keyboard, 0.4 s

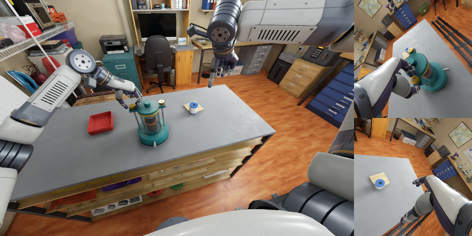R 163 236 466, 0 100 0, 57 0 82, 96, tips 15 -12 123, 24 105 124, 6 106 125, -10 40 66, -21 39 60. L -206 338 419, 0 100 -1, -91 0 -42, 32, tips 15 -23 124, 24 -70 125, 6 -70 125, -10 -40 66, -21 -39 59. Base. Camera 568, 0 71 70, 100 0 0

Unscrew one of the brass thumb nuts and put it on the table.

L> f1 x4 thumb 0 -4 0 index 0 4 0 middle 0 3 0
